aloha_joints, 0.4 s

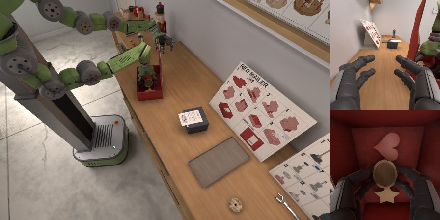R joints -30 9 61 25 39 -117 68, 522 52 27, 0 0 -100, 100 2 0, 46, tips 18 -31 146, 18 31 146, -18 30 146, -18 -29 146. L joints 29 43 20 10 118 -116 20, 666 242 141, 37 -92 -14, -93 -38 0, 46, tips 19 31 147, 18 -31 146, -18 -31 147, -18 31 146. Torso joints 707. Base. Camera 601 -758 870, 1 57 -82, 100 -8 -4
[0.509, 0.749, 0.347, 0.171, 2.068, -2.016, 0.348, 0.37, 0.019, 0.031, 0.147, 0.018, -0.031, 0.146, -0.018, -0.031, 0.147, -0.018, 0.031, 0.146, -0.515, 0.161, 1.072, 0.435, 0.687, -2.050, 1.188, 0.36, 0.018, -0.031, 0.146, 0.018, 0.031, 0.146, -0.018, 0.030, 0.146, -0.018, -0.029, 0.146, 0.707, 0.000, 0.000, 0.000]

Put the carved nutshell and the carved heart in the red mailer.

[0.509, 0.749, 0.347, 0.171, 2.068, -2.016, 0.348, 0.37, 0.019, 0.032, 0.147, 0.018, -0.030, 0.146, -0.018, -0.031, 0.146, -0.018, 0.032, 0.146, -0.516, 0.162, 1.073, 0.434, 0.688, -2.052, 1.189, 0.41, 0.019, -0.035, 0.146, 0.018, 0.034, 0.147, -0.018, 0.033, 0.146, -0.018, -0.033, 0.147, 0.707, 0.000, 0.000, 0.000]
